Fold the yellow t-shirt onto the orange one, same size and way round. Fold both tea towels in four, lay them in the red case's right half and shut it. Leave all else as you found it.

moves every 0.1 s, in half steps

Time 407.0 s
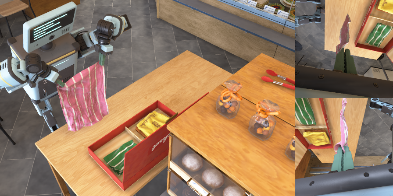C544 R383747528535588532420510559002e292726503 L428747570481597482568500426002e454728648

hold
hold
hold
hold
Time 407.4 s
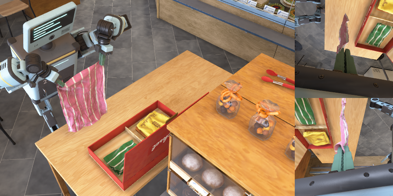C544 R383747528535588532420510559002e292726503 L428747570481597482568500426002e454728648

hold
hold
hold
hold
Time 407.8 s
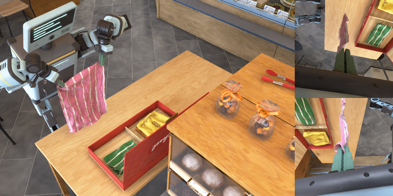C544 R383747528535588532420510559002e292726503 L428747570481597482568500426002e454728648

hold
hold
hold
hold
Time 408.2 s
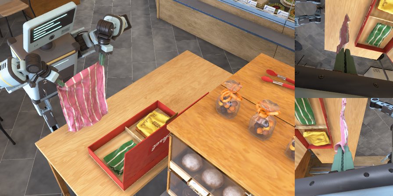C544 R383747528535588532420510559002e292726503 L428747570481597482568500426002e454728648

hold
hold
hold
hold
